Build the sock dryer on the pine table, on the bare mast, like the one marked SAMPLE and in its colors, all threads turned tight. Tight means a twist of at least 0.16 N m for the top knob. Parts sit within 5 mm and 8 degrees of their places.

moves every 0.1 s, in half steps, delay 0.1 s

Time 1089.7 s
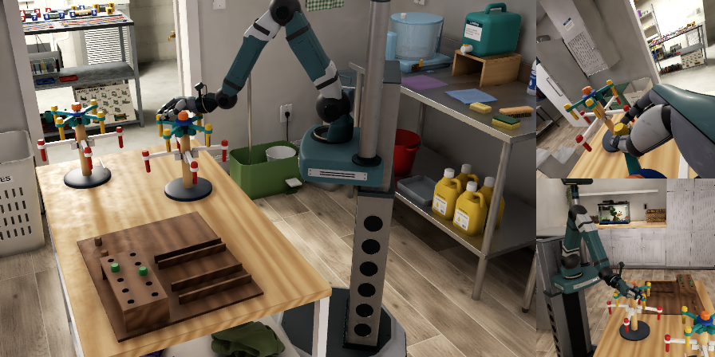C528 R408681712419539456453501588013t515527624i515567625m507544563e513589701

Rm499499508
Rm499500508
Rm500501506
Rm500500502
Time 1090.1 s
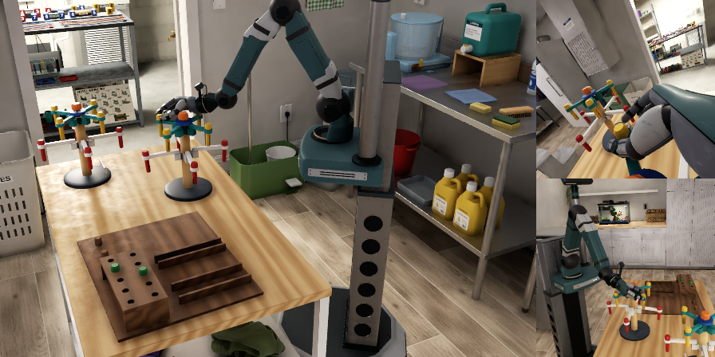C528 R408681712419539456453501588021t515522624i515572625m506543572e513589701

Rm500500502
Rm500500502
hold
hold
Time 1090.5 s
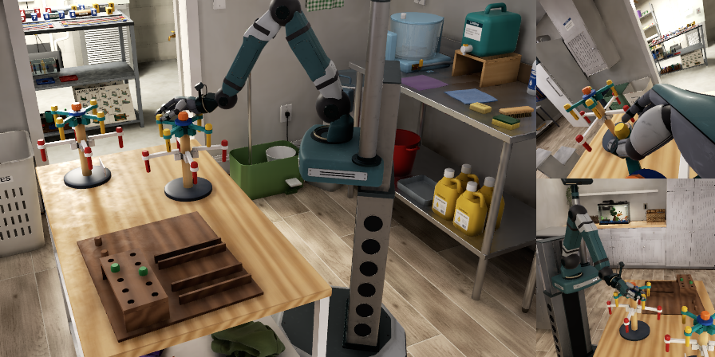C528 R408681712419539456453501588021t515522624i515573625m506543574e513589701

hold
hold
R502480500
R504458499t500494500i500506500
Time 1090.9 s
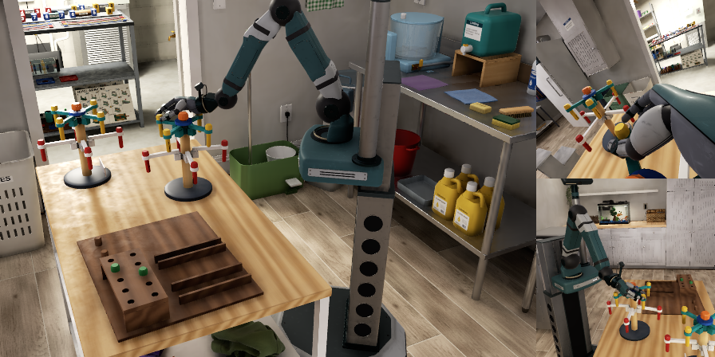C528 R408679712419539456453501588021t515522624i515573625m506543574e514589700

R518436497t500482500i500518500
R532424496t500479500i500520500
R542422495
R548426494
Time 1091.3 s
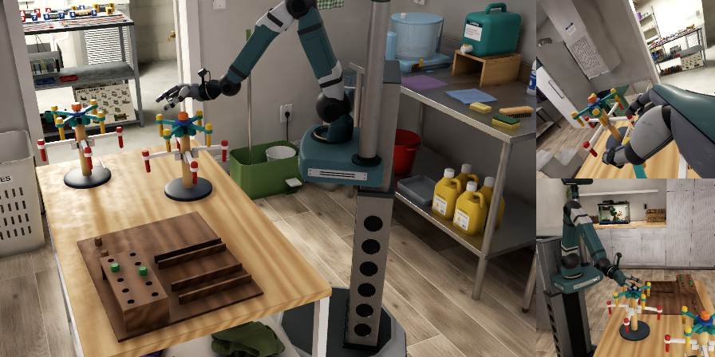C528 R414665711419539457453500588051t515502625i515593626m506543574e529582697

R542440495
R530456495500500500500
R514478498
hold
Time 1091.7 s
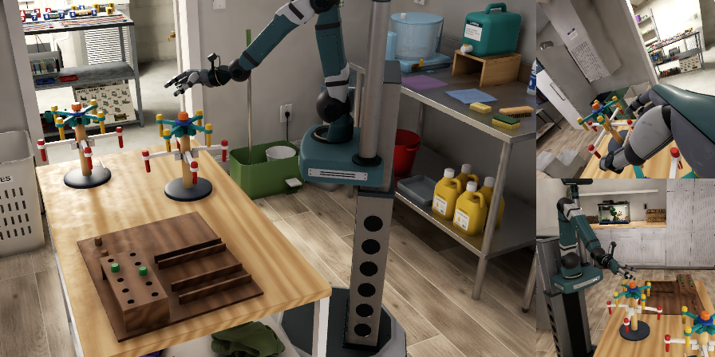C528 R420655710419539457454500589054t515499624i515594625m506543574e543579695

hold
hold
hold
R502500500
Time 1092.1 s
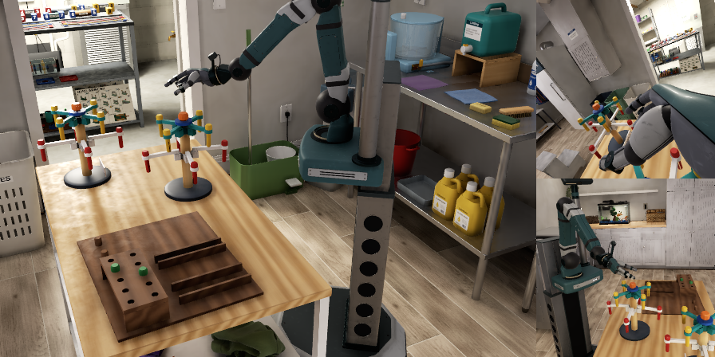C528 R420655710419539457453500589054t515499624i515594625m506543574e543579695

hold
R500500500
hold
hold
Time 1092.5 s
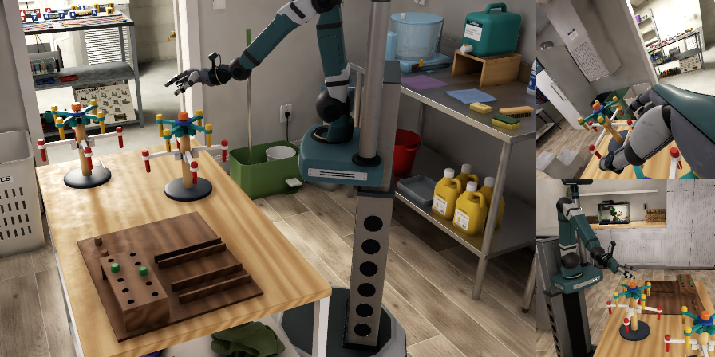C528 R420655710419539457453500588054t515499624i515594625m506543574e543579695

hold
hold
hold
hold
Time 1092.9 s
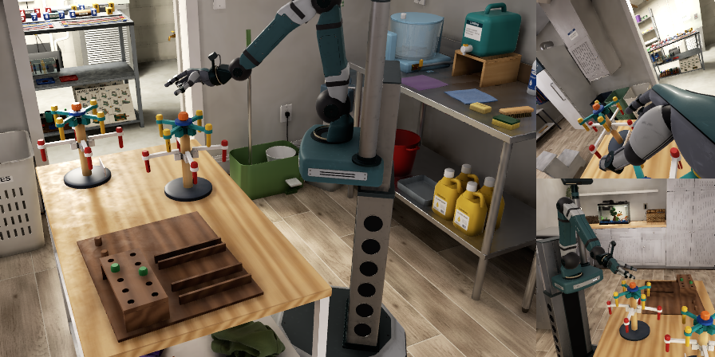C528 R420655710419539457453500588054t515499624i515594625m506543574e543579695

done
